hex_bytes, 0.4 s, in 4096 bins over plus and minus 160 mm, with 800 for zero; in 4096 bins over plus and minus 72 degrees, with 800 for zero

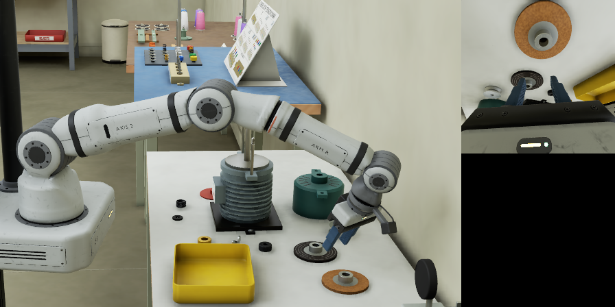R 258 733 1559, -30 88 36, -76 0 -65, 46. Base. Camera 1531, 1 32 95, 100 -3 0

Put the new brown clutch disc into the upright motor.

A618C27ED9277FCA26949800800800
